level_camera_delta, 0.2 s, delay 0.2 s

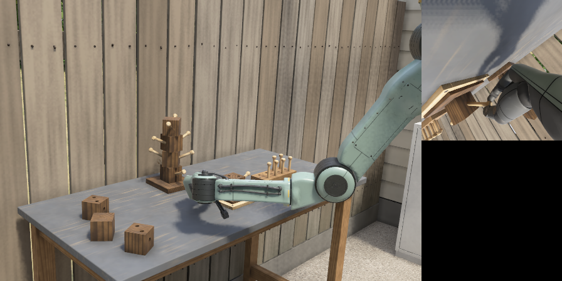R 30 490 1412, 50 -4 87, -76 45 46, 3, tips 20 40 149, 22 70 150, 8 53 78, -14 51 70. Camera 569, 1 24 97, 100 -4 0

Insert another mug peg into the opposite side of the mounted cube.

R505506506501500499497t502507498i501494498m500500500r500500500
